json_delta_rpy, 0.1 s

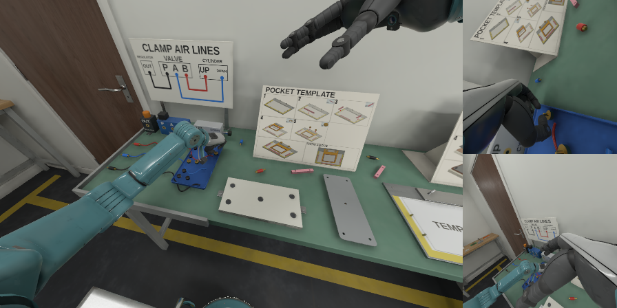R 442 -29 446, -31 77 -55, 93 36 -3, 96, tips 15 -12 123, 21 106 124, 4 106 125. L 648 200 24, 30 18 -94, -77 62 -12, 7, tips 17 -31 106, 18 -62 107, 6 -44 74. Base. Head 13 43. Camera 159 18 491, 71 16 -69, 22 -98 0

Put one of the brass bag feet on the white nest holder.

{"left": {"position": {"x": 0.1, "y": 0.0, "z": -2.6}, "grip": 0.08}}
